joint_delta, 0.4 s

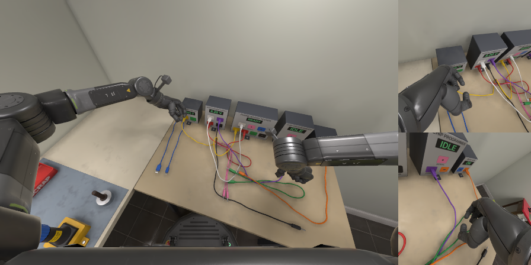R joints 99 59 -128 135 -120 98 -22, 290 -327 857, -8 4 -100, 20 -98 -5, 6, tips 17 32 106, 18 62 108, 6 43 74, -10 40 66, -21 39 60. L joints 88 35 -101 78 -64 46 -151, 527 70 912, -47 -49 -74, -88 32 34, 9, tips 18 -30 107, 18 -64 108, 7 -44 75, -10 -40 66, -21 -39 59. Torso joints 301. Base. Head 0 50. Camera 85 -1 1385, 62 0 -79, 0 -100 0

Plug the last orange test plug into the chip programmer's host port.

R505496477549479510492500t501500501i500500500m500500500r500500499l500500500 L503501500502499501502501t500500500i500500501m500500500r500500500l501499499 T498 B500500500
